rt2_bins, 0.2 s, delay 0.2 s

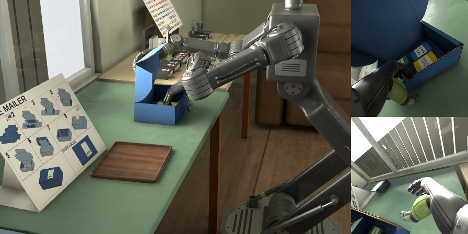R 645 -177 139, 2 90 -44, 100 -4 -2, 60, tips 15 9 125, 21 85 126, 4 84 125, -13 85 122, -27 87 110. L 438 32 36, -8 0 -100, -100 2 8, 59, tips 15 -9 124, 21 -84 125, 4 -83 125, -13 -84 122, -27 -87 109. Base. Camera 54 1815 727, 20 -91 -37, -98 -22 -1

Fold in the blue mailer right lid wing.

0 128 128 128 128 128 128 94 128 128 128 128 128 128 128 128 128 128 128 128 128 128 128 128 128 127 128 128 128 96 128 128 128 128 128 128 128 127 128 128 128 128 128 128 128 128 128 128
